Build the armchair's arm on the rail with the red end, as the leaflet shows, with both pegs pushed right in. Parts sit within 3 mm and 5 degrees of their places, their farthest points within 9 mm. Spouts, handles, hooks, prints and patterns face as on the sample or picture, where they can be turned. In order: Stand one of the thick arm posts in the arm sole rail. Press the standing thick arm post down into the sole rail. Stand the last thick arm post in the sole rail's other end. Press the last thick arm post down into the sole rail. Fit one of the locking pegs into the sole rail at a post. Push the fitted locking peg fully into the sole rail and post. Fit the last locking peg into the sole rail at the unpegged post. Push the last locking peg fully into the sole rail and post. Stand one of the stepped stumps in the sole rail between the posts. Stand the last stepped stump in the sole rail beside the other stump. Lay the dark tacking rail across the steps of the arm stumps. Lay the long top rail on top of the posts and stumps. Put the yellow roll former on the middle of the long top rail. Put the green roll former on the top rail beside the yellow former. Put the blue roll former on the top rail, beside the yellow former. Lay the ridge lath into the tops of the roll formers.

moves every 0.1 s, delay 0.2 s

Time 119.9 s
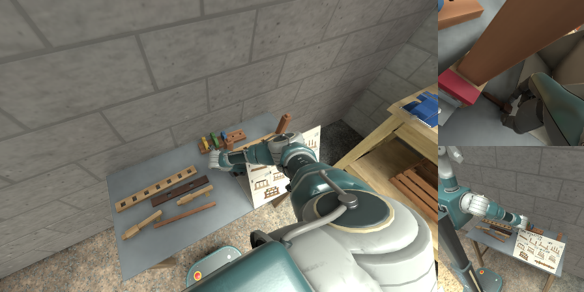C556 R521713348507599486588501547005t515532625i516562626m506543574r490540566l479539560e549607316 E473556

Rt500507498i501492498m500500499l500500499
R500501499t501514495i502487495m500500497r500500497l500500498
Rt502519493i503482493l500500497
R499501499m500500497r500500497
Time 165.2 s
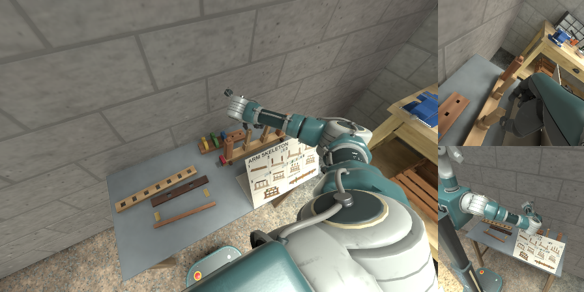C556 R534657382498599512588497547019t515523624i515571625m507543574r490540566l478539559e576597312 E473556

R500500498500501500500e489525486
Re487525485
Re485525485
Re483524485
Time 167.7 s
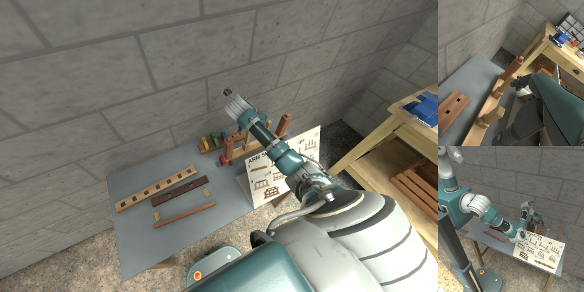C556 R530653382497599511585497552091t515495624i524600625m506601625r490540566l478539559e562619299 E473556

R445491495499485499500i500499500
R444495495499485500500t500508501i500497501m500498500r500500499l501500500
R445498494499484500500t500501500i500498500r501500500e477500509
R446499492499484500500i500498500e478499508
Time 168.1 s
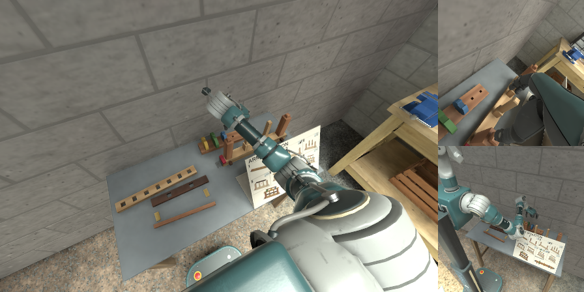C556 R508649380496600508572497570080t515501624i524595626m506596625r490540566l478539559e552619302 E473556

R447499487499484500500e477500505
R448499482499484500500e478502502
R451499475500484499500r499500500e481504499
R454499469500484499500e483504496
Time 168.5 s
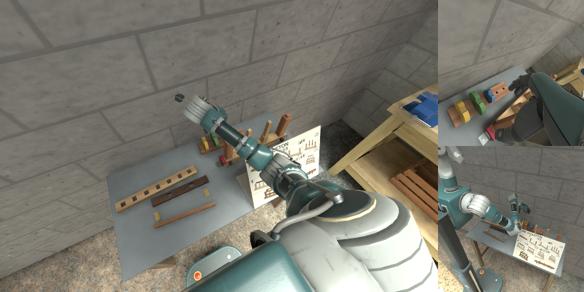C556 R485649374495600505553498585077t515501624i524593626m506593625r491540566l479539559e542619304 E473556

R459499463499485500500e487505493
R463499458499485500500e491507491
R469500454499484499500e494508490
R473501452499484499500e497508489
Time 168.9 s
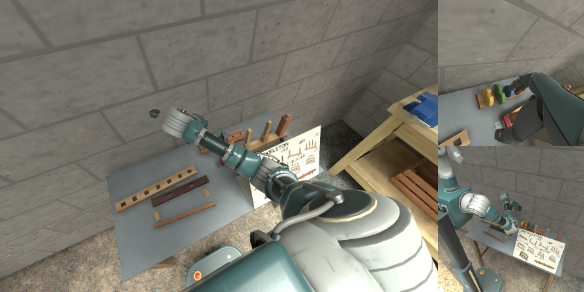C556 R468649358495600504531498595077t515501624i524593626m506593625r490540566l479539559e536622301 E473556

R476506451499484499500e499508487
R478513452499485499500e501509486
R481524456499485499500
R483533461500484499500
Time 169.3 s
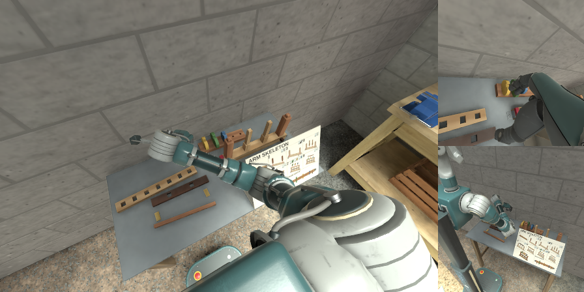C556 R457651338497600501508499600077t515501624i524593626m506593625r490540566l479539559e536626296 E473556

R486541469500484499500
R489547476499484499500
R492551482500484499500e511502493
R495553487500485499500e510501497
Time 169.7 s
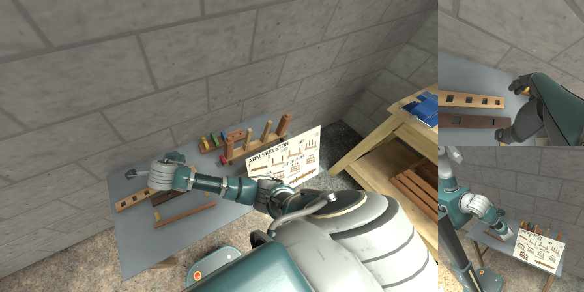C556 R451671323499600500481500598077t515501624i524593626m506593625r490540566l479539559e539629290 E473556

R497552492500486499500e507501498
R498548495500486499500e504500498
R498541497500488500500e501500499
R499532499500491500500
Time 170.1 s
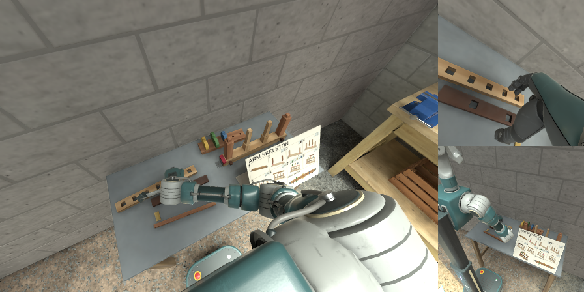C556 R450691319500600500462500593077t515501624i524593626m506593625r490540566l479539559e542630288 E473556

R500517500500495500500
R500505500
R500500499
hold
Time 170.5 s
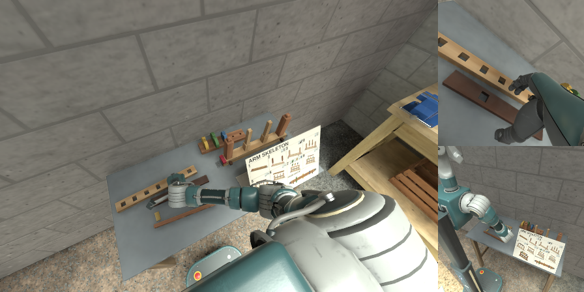C556 R450700319500600499454501589077t515501624i524593626m506593625r490540566l479539559e541630288 E473556

R499502499
R498515499501499500500
R497528498
R498531498
R499526498500500501500
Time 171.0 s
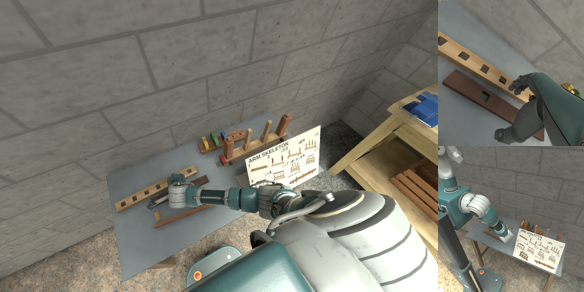C556 R449705319500600500454500589077t515501624i524593626m506593625r490540566l479539559e539631286 E473556

R500515499
hold
Rm501501500
hold
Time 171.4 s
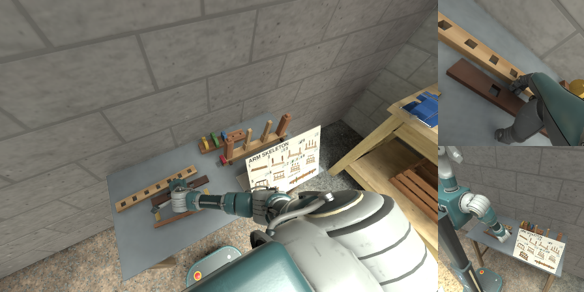C556 R449714319499600500454500589077t515501624i524593626m506593625r490540566l479539559e536632285 E473556

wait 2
Rt500506500i500496500m500495500
hold
Rt500506500i500496500
Rt500506500i500496500m500495500
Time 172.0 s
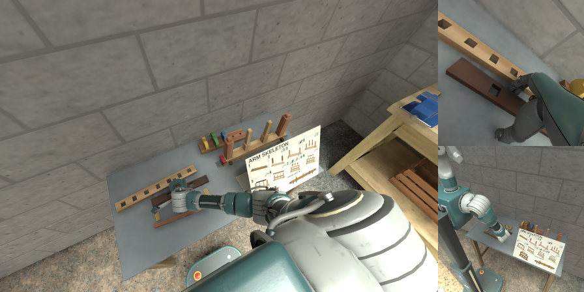C556 R449714319499600500454500589070t515505624i524590626m506589625r490540566l479539559e536632285 E473556

Rt500505500i500496500m500495500
Rt500505500i500496500m500501500
Rt500505500i500496500m500502500
Rt500504500i500496500
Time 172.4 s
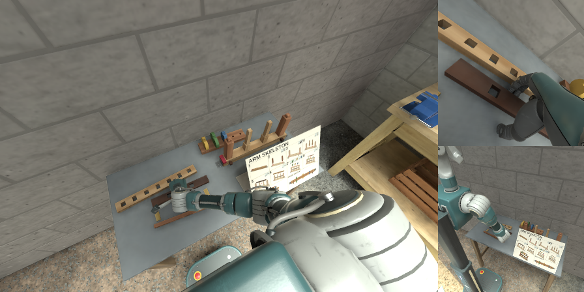C556 R449714319500600500454500589060t515511624i524586626m506586626r490540566l479539559e536632285 E473556

Rt500504500i500496500
Rt500504500i500496500
Ri500495500
Rt500503500i500495500
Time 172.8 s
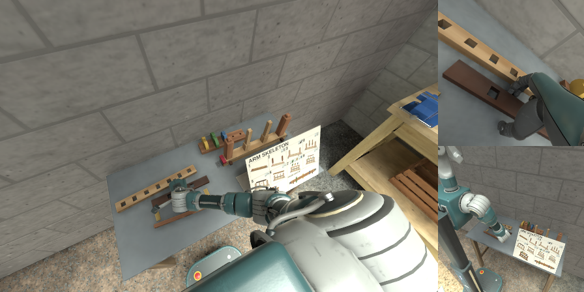C556 R449714319500600500454500589054t515516624i524581626m506588625r490540566l479539559e536632285 E473556

Rt500503500i500495500
Rt500503500i500495500
Ri500494500
Rt500503500i500494500
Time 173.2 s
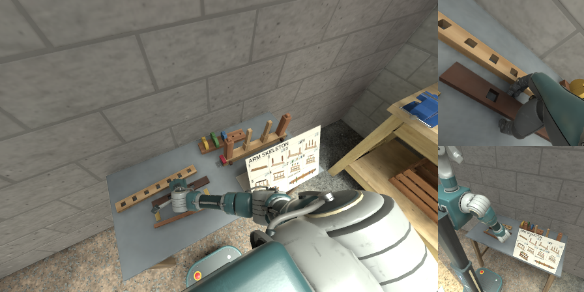C556 R449714319500600500454500589049t515519624i524577626m506588625r490540566l479539559e536632285 E473556

Ri500494500
Rt500503500i500500499
Ri500496499m500497499
Rt501515497i499491498m500491499r500500498l500500498
Rt502526493i498485497m500486498r500500497
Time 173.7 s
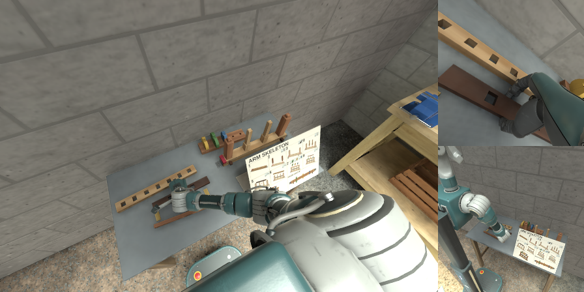C556 R449714319500600500454500589044t515521624i524573625m506588625r490540566l479539559e536632285 E473556

Rt502529491i498484496m499487498l501500497
Rt503529491i498479495m499489498r500500497
R500500499t504528491i498476494m500492498r500500497l501501498
R500493499l500500498
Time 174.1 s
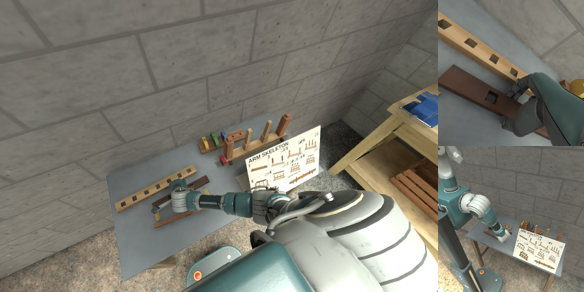C556 R449714319499600500454500589034t514526624i524573626m506576624r490540563l479540556e536632285 E473556

R500482499r500500497l500500498e507497507
R500472499e510495510
R499467499t506529490r500501497l500501498e511495509
R499473499
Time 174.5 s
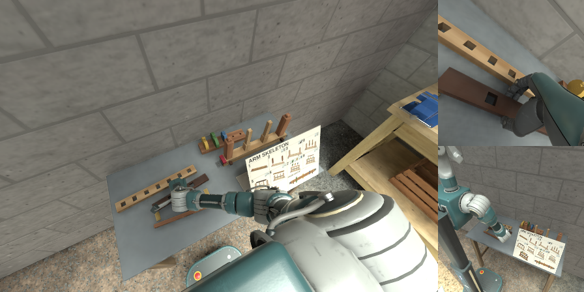C556 R449709319499600500454500589033t513525624i525571626m507575624r490540560l479540554e539630287 E473556

R499486500
Rt507529490r500501498l500501498
hold
hold
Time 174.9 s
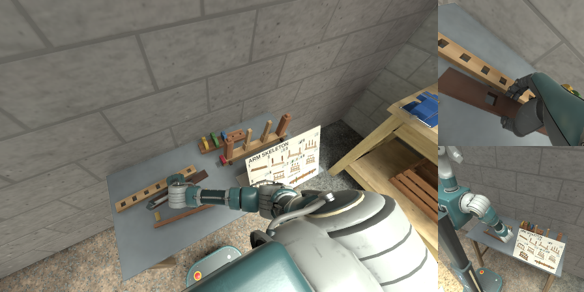C556 R449700319500600500454500589033t514525624i525571626m507575624r490541558l478541553e541630288 E473556

Ri496477493r500502499
hold
R500500498
hold
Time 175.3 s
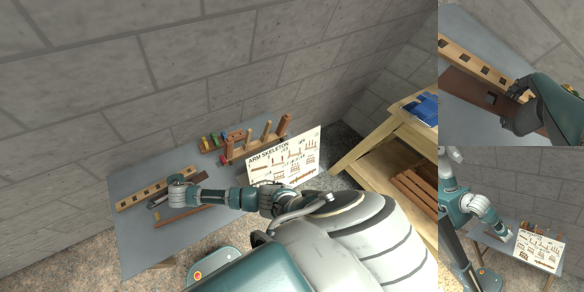C556 R449700319500600500454500589034t515525624i525572626m507575624r490543556l478542551e541630288 E473556

hold
hold
R500484499
R501467500
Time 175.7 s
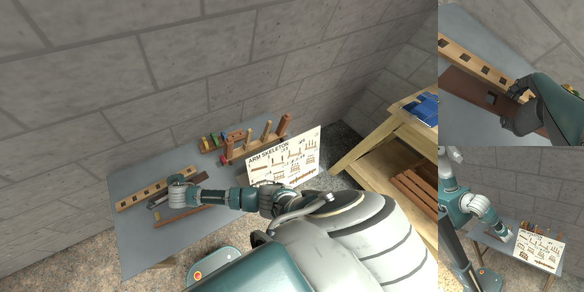C556 R449700319500600500454500589034t515525624i525572626m507575624r490543556l478542551e541630288 E473556

R502456501501501500500
R505453502e509492513
R507450504e510490516
R510449506500501499500e510490516
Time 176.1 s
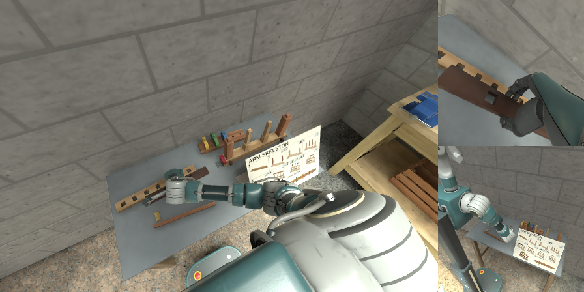C556 R451680320499600501454499589034t515525624i525572626m507575624r490543556l478542551e545628292 E473556

R513449508e511489516
R517450510e514487516
R522453514500501500500e518485517
R526458517
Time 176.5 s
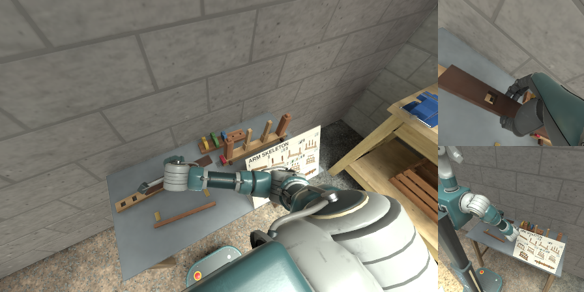C556 R458659325500600501455499589033t515525624i525572626m507575624r490543556l478542551e551623299 E473556

R530462520t506530490m499494499
R534467522
R537473525500501499500
R539478527
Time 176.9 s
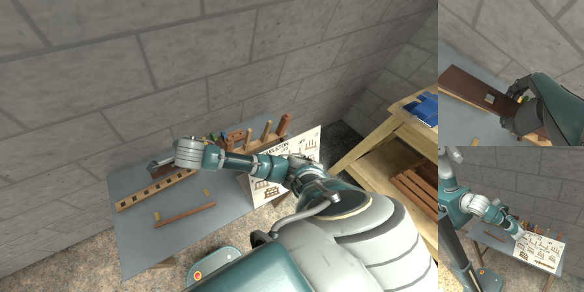C556 R471643335500600501456499590034t516525624i525572626m506574624r490543556l478542551e561615305 E473556

R541483527e540471503
R543488528501501500500e542468500
R543493529
R543496528
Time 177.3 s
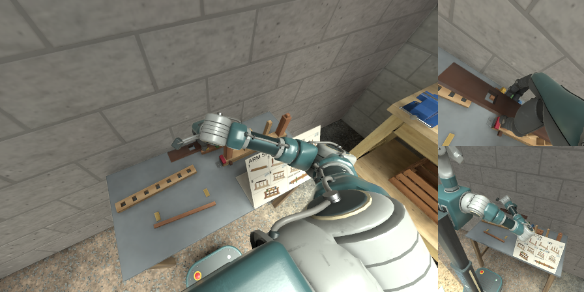C556 R487637346500600501457499590033t517524624i525572626m506574624r490543556l478542551e578603306 E473556

R543498529
R543500529500501500500
R543501529
R543503528501501499500
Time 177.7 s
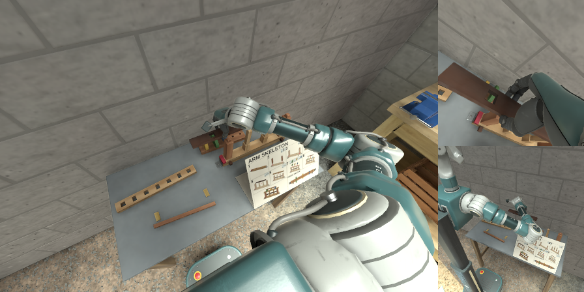C556 R508637361500600501458499591033t517524624i525572626m506574624r490543556l478542551e592590303 E473556

R543505528
R543507528501501500500
R542511528
R541516527
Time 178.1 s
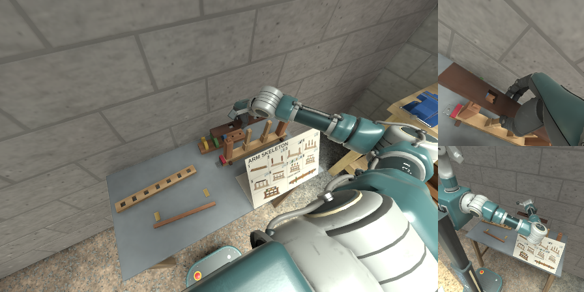C556 R526640375500600502459499591033t517524624i525572626m506574624r490543556l478542551e600580300 E473556

R537523524
R531528519500501499500
R519529511
R509525505501501500500t504530489m500495498
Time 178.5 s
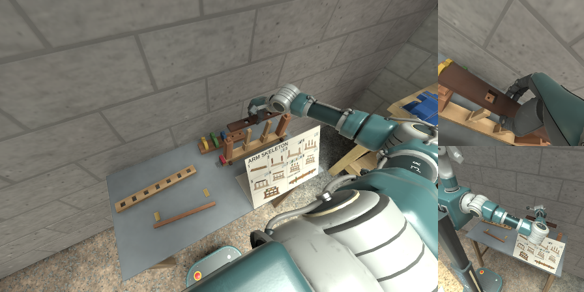C556 R540649385500600501460499592033t517524624i525572626m506574624r490543556l478542551e600579300 E473556

R502515500
R500504498
hold
hold
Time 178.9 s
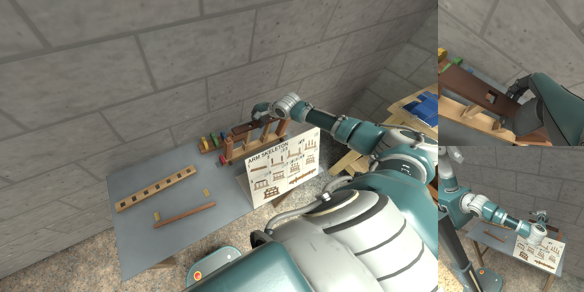C556 R543657387500600502461498592033t516525624i525572626m506575624r490543556l478542551e599583299 E473556

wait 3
R499498498
hold
R499498499
hold
hold
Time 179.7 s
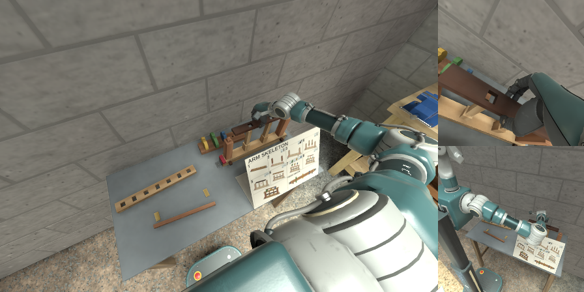C556 R542656387500600502461498592033t516525624i525572626m506575624r490543556l478542551e599583300 E473556

R500507498501499499500t504529490i496476493m500494499
R500515498501498499500
R500516498501498499500
R500511499
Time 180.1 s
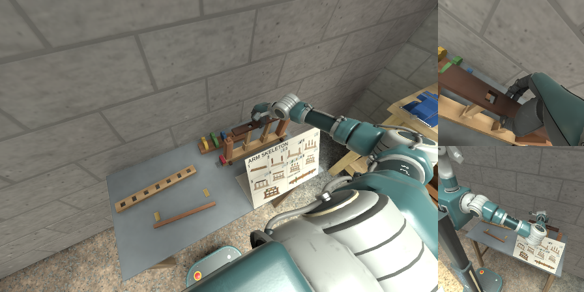C556 R543661387501600503459498591033t516525624i524572626m506574624r490543556l478542551e598585299 E473556

R499506498
hold
hold
hold
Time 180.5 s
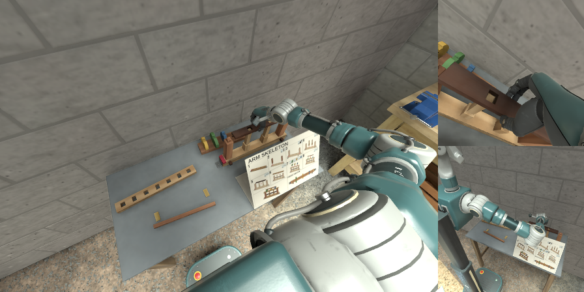C556 R543663387501600503459497591033t516525624i523572626m506574624r490543556l478542551e597587299 E473556

R500507498
R500517498
R499524498
R499527499
R499528499500500500500
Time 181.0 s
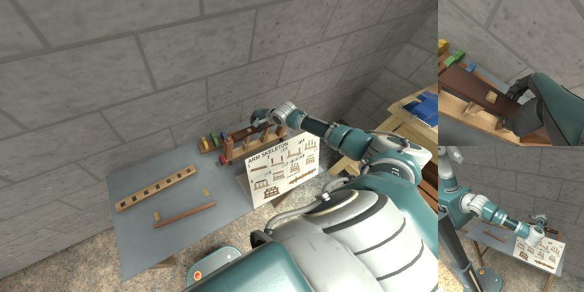C556 R543668387501600503459497591033t516525624i523572626m506574624r490543556l478542551e595591299 E473556

R499528498e488513503
R499527498
R500525498
R500520498
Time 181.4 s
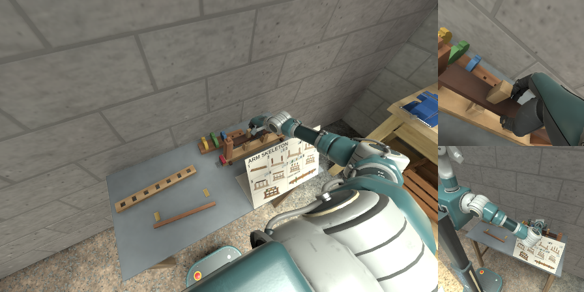C556 R543683387501600503459498591033t516525624i523572626m506574624r490543556l478542551e590597300 E473556

R499514498
R499507498
hold
hold
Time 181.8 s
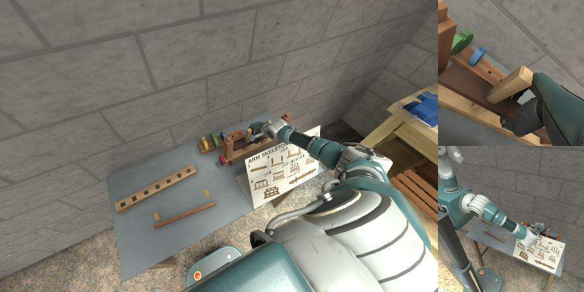C556 R543689387501600503459497591033t515525624i523572626m506574624r490543556l478542551e586601300 E473556

Rt503522493i498481495m500496499
Rt501508499i499494499m500499500
Rt500499500i500501500m500501500
Rt500499500
Rt500499500i500502500m500502500
Rt500498500i500502500m500503500
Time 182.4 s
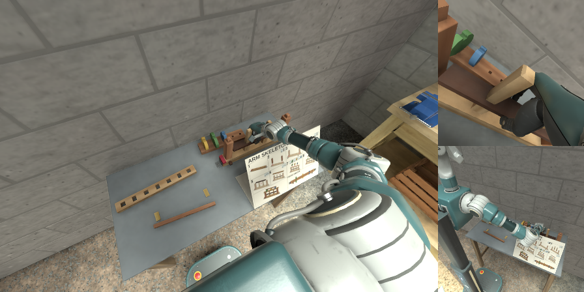C556 R543690387501600503459497591037t515523624i523574626m506576624r490543556l478542551e586601300 E473556

Rt500493499i500506499m500506500r500499501l500499501
Rt500490500i500507499m500508501r500499502
Rt500492500i500505499m500505501r500498506l501498505
Ri500502500m500501501r500499504l501499504
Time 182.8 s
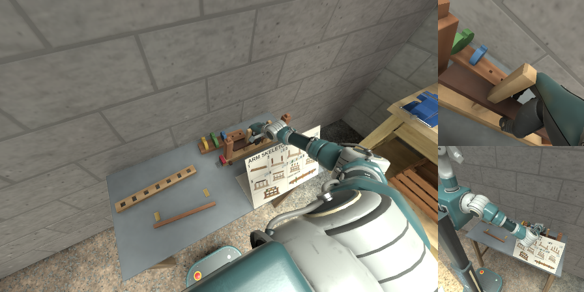C556 R543690387501600503459497591051t515515624i523580625m506583625r490542557l478541552e586601300 E473556

R499497498t500499500i500499500m500498500r500497504
R499487499m500497500r500498503l501499503
R500475499r500499503
R499465498l500499503
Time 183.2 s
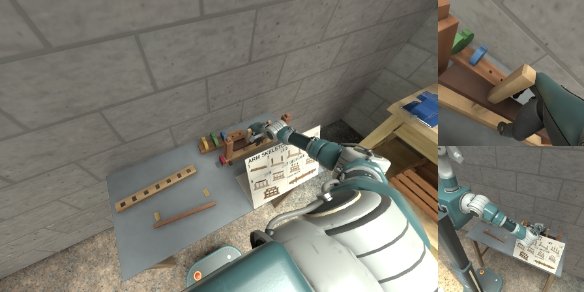C556 R543688387501600503459497591053t515513624i523581625m506582625r491539562l479540556e587600300 E473556

R499461498r500500502
R499457499r500501502
R499455498l500501501
R499457498
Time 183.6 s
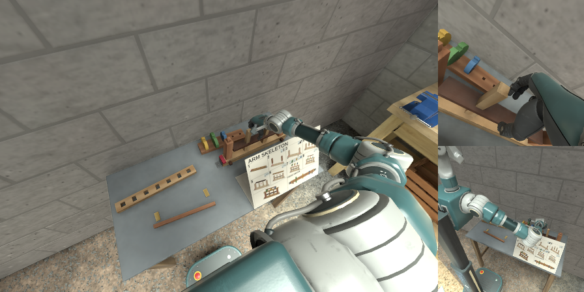C556 R543669387501600504459497591053t515513624i523580625m506581625r491540565l479539559e594592300 E473556

R499463498
R499477499
hold
hold
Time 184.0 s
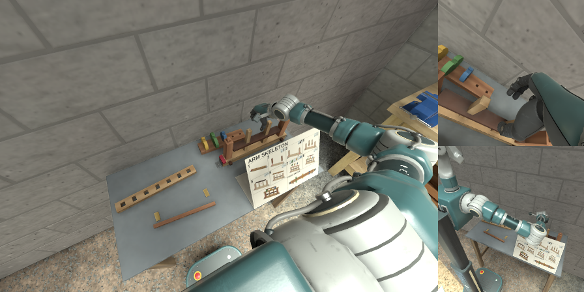C556 R543657387501600503459497591053t515513624i523580625m506581625r491540566l479539559e599583300 E473556

hold
R499499498
hold
R494494496t500495500i500506500m500506500
R485487491
R472483486t500495500
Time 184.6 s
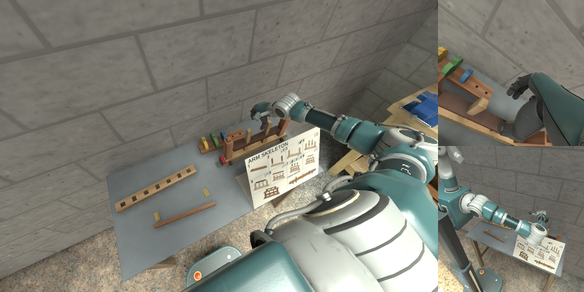C556 R542656386501600503459498591054t515512624i523581625m506582625r491540566l479539559e599583300 E473556

R461485480
R453489477
R451492476
R451495476
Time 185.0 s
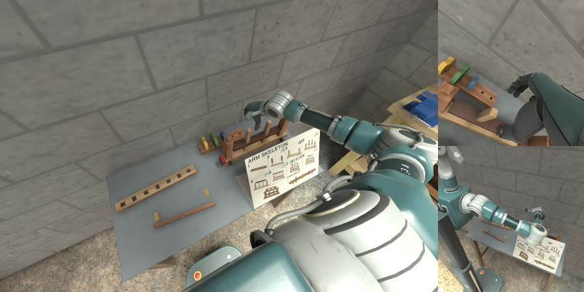C556 R529650380501600503459498591063t515508624i523586625m506586625r491540566l479539559e596586301 E473556

R451496476
R451497476e476523508
R451498475
R451498476
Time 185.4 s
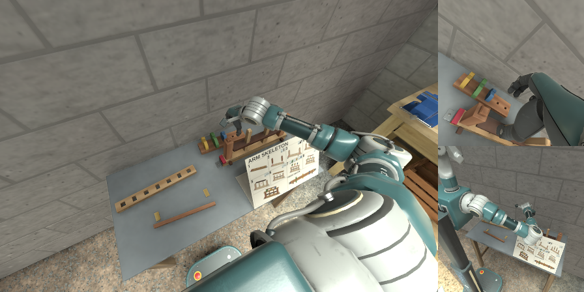C556 R508648370501600503458498591064t515508624i523586625m506586625r491540566l479539559e587597303 E473556

R451498476500500501500
R451499476500500502500
R452501475499499503500
R452502476499498504500
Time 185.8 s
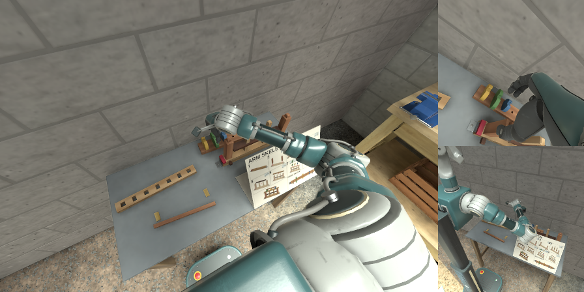C556 R487647359500600503458497591064t515508624i523586625m506586625r491540566l479539559e573608305 E473556

R452504476499498504500
R452506476499498504500e466515499
R453509476499498505500e467514498
R454513477499498505500e468514494
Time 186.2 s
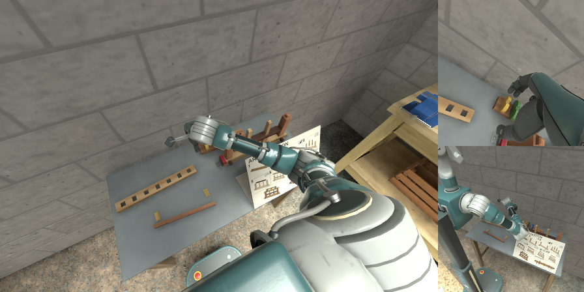C556 R466649349495600501456497590064t515508624i523586625m506586625r491540566l479539559e557616305 E473556

R455517477498498505500
R456521478499498505500
R459527479499498505500
R462532481499497505500
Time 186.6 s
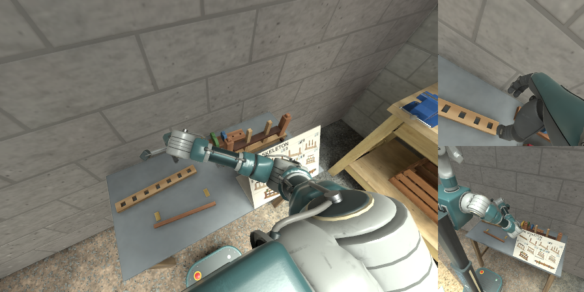C556 R444657338487599498454495589064t515508624i523586625m506586625r491540566l479539559e543622301 E473556

R466537483499497505500
R472541485499498505500
R478546488499498505500e484507487
R484548491499498504500e486505490
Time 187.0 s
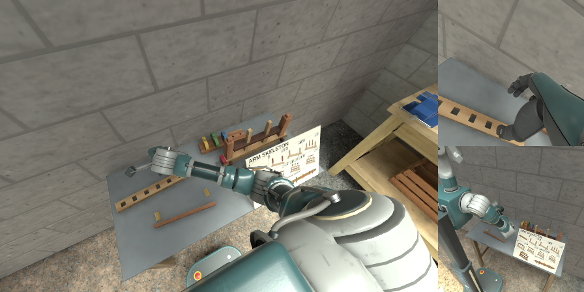C556 R431670331481598496451494587064t515508624i523586625m506586625r491540566l479539559e533627293 E473556

R490547495498498504500
R494543496499498504500
R497537497499499504500
R500525498
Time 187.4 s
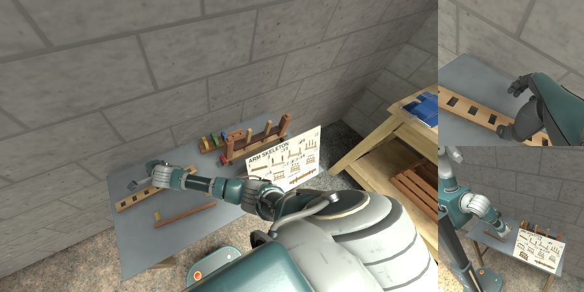C556 R424693327475596492448493585064t515508624i523586625m506586625r491540566l479539559e527629289 E473556

R500511499500500501500
R500502500
hold
hold
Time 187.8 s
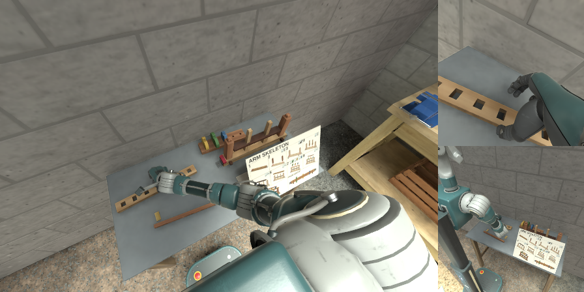C556 R424699327473596491448493585064t515508624i523586625m506586625r491540566l479539559e526630287 E473556

hold
hold
hold
R500500499
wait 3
R499515500500499500500
R498530501
R497532500500499500500
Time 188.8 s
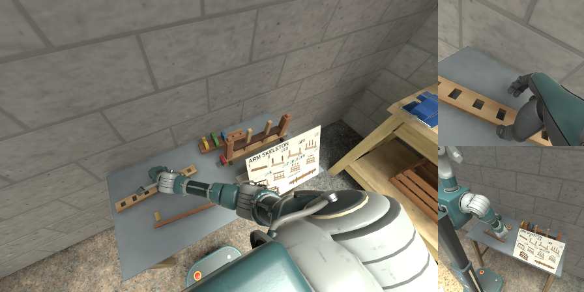C556 R424702327473596491448493585064t515508624i523586625m506586625r491540566l479539559e524630287 E473556

R498526498
R500514498
R501504499
hold
